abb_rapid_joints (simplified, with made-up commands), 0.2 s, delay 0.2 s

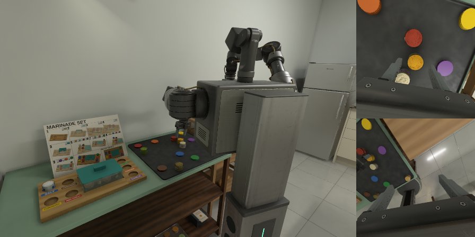R joints 133 25 -129 88 -75 39 145, 561 -281 1178, 0 0 -100, 0 -100 0, 110. L joints 86 -7 -114 48 -67 0 -13, 656 50 861, 20 7 -98, 33 -95 0, 66. Torso joints 762. Base. Camera -564 490 1402, 90 -31 -30, -31 -95 3
T_ROB_R: MoveAbsJ [133.3,25.0,-128.7,88.0,-74.6,39.0,144.9], v10, fine, tool0;
T_ROB_R: g_MoveTo 110.0;
T_ROB_L: MoveAbsJ [86.4,-6.5,-113.6,48.2,-67.3,0.3,-13.0], v10, fine, tool0;
T_ROB_L: g_MoveTo 65.6;
Set_torso [762.3];
Set_base [0.0,0.0,0.0];

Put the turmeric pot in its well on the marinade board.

T_ROB_R: MoveAbsJ [133.3,25.1,-128.7,88.0,-74.6,39.0,144.8], v10, fine, tool0;
T_ROB_L: MoveAbsJ [86.2,-7.5,-114.0,46.6,-67.1,0.8,-13.6], v40, fine, tool0;
